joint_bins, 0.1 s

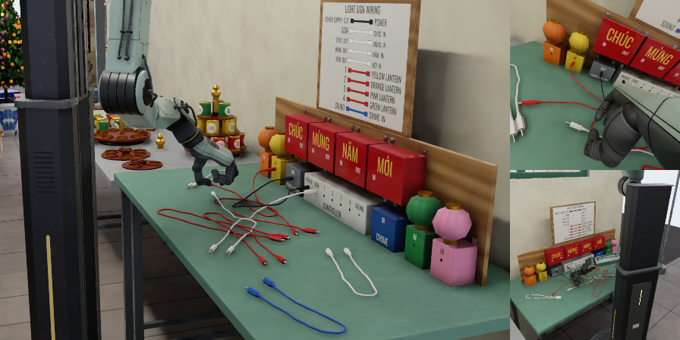R joints -78 -22 101 -35 -58 86, 231 303 40, -4 24 -97, 98 17 0, 10, tips 22 36 129, 23 77 131, 8 53 90, -13 49 80. Torso joints 834. Base. Camera 313 -1598 546, 1 97 -23, 100 -1 2

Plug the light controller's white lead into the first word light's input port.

129 132 121 129 134 125 21 128 128 128 128 128 128 128 128 128 128 128 128 128 128 128 128
